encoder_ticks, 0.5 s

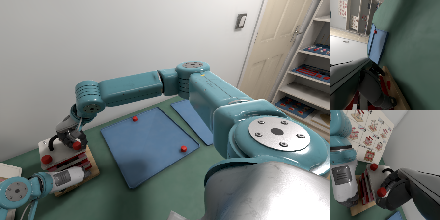R joints 87 54 -86 106 59 -59 42, 555 -229 143, -1 -1 -100, 96 28 -1, 27, tips 16 26 124, 24 68 125, 6 66 125. L joints 71 -6 -84 50 92 -38 -82, 540 -167 23, 46 -22 -86, 40 92 -2, 46, tips 10 -5 124, 13 -88 125, 6 -43 73. Torso joints 290. Base. Head -59 37. Camera 117 -75 560, 41 -68 -60, -86 -52 0
3040,2667,1075,3251,2718,1378,2527,27,16,26,124,24,68,125,6,66,125,2859,1980,1090,2621,3090,1618,1115,46,10,-5,124,13,-88,125,6,-43,73,290,0,0,2048,1378,2471

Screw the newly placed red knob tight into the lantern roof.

3022,2616,1131,2991,3240,1375,1597,28,15,25,124,24,67,125,7,69,125,2853,1973,1090,2601,3095,1612,1102,45,16,-5,124,15,-87,126,6,-43,72,290,0,0,2048,1379,2471
